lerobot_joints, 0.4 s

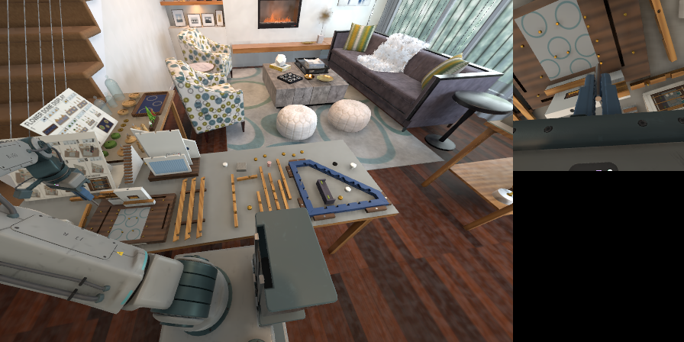R joints 12 41 -41 87 29 63 45, 501 -353 195, 0 0 -100, 97 -26 0, 7. Torso joints 510. Base. Head -97 49. Camera -86 73 739, -8 -66 -75, -99 12 0
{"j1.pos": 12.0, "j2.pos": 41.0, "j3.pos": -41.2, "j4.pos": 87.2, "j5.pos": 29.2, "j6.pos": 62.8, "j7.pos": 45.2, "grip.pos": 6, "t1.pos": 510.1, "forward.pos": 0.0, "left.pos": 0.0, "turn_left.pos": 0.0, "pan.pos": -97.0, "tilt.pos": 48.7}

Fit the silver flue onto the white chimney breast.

{"j1.pos": 21.1, "j2.pos": 39.2, "j3.pos": -41.7, "j4.pos": 88.8, "j5.pos": 28.5, "j6.pos": 62.9, "j7.pos": 36.1, "grip.pos": 0, "t1.pos": 510.1, "forward.pos": 0.0, "left.pos": 0.0, "turn_left.pos": 0.0, "pan.pos": -96.9, "tilt.pos": 48.7}
